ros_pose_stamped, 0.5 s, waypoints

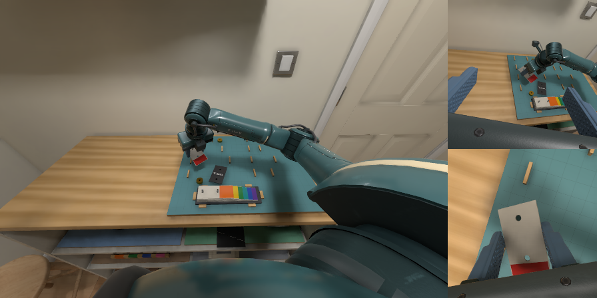R 538 -172 85, 38 1 -93, 2 -100 0, 48. L 344 134 422, 63 -67 -41, -72 -69 3, 110. Base. Head -31 40. Camera 102 -44 467, 66 -39 -64, -51 -86 0
right_pose: {position: {x: 0.5385, y: -0.1724, z: 0.0854}, orientation: {x: -0.981, y: -0.008, z: -0.193, w: 0.001}}
right_gripper: {position: 0.0477}
left_pose: {position: {x: 0.3442, y: 0.1335, z: 0.4220}, orientation: {x: 0.776, y: -0.320, z: 0.495, w: 0.224}}
left_gripper: {position: 0.1100}
base: {forward: 0.0000, left: 0.0000, turn_left: 0.000}
head: {pan: -0.537, tilt: 0.698}

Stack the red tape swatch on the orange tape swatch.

right_pose: {position: {x: 0.4124, y: -0.1561, z: 0.0811}, orientation: {x: -0.903, y: -0.384, z: -0.160, w: 0.102}}
right_gripper: {position: 0.0357}
left_pose: {position: {x: 0.3443, y: 0.1336, z: 0.4219}, orientation: {x: 0.776, y: -0.319, z: 0.495, w: 0.224}}
base: {forward: 0.0000, left: 0.0001, turn_left: 0.000}
head: {pan: -0.534, tilt: 0.699}
